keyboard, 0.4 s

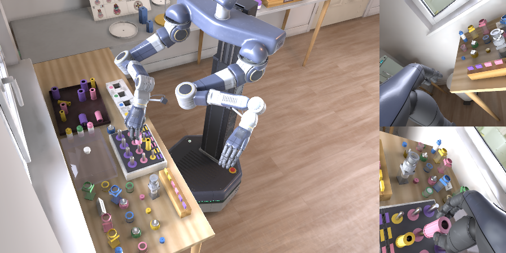R -148 1264 1085, 0 100 0, -33 0 -94, 23, tips 14 29 124, 23 66 125, 6 68 125, -10 43 56, -22 42 51. L 240 1201 934, -11 98 -17, 55 20 81, 96, tips 15 12 123, 21 -106 124, 4 -106 125, -13 -107 122, -28 -104 102. Base. Camera 1442, 5 74 67, 100 -7 0

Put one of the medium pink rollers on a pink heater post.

R> d2 f24 j1 x15
